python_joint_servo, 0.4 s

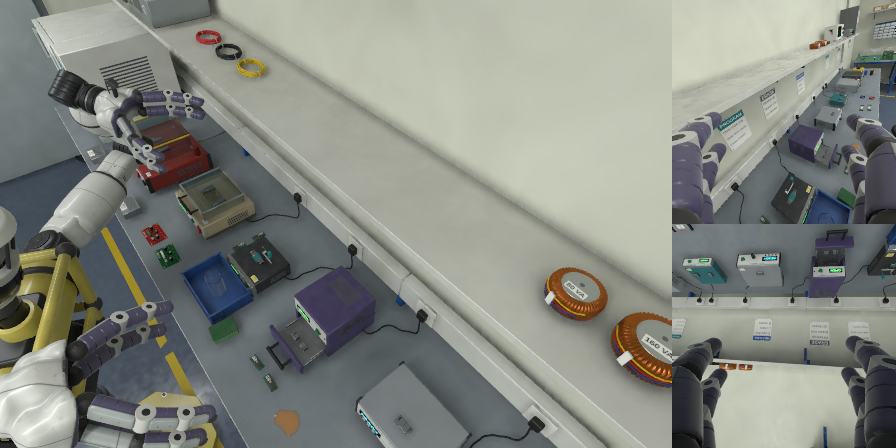R joints 132 58 -59 114 -84 97 131, 539 -363 683, 84 23 -50, -31 95 -8, 202, tips 29 -117 235, 29 116 235, -29 116 235, -29 -116 235. L joints 101 60 -25 120 -88 91 -65, 540 369 682, 84 -47 -29, -52 -84 -17, 202, tips 29 117 235, 29 -117 234, -29 -117 234, -29 117 234. Torso joints 569. Camera 733 -704 1350, 18 66 -73, 97 -26 0
right.servo_j([2.303, 1.020, -1.036, 1.984, -1.468, 1.697, 2.293])
right.gripper.move(0.202)
right.move_thumb(0.029, -0.117, 0.235)
right.move_index(0.029, 0.116, 0.235)
right.move_middle(-0.029, 0.116, 0.235)
right.move_ring(-0.029, -0.116, 0.235)
left.servo_j([1.756, 1.050, -0.429, 2.092, -1.540, 1.582, -1.137])
left.gripper.move(0.202)
left.move_thumb(0.029, 0.117, 0.235)
left.move_index(0.029, -0.117, 0.234)
left.move_middle(-0.029, -0.117, 0.234)
left.move_ring(-0.029, 0.117, 0.234)
torso.move(0.569)

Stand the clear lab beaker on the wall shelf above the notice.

right.servo_j([2.303, 1.018, -1.036, 1.984, -1.468, 1.698, 2.293])
left.servo_j([1.710, 1.074, -0.408, 2.119, -1.519, 1.553, -1.136])
left.gripper.move(0.185)
left.move_thumb(0.029, 0.105, 0.235)
left.move_index(0.029, -0.105, 0.234)
left.move_middle(-0.029, -0.105, 0.234)
left.move_ring(-0.029, 0.105, 0.234)
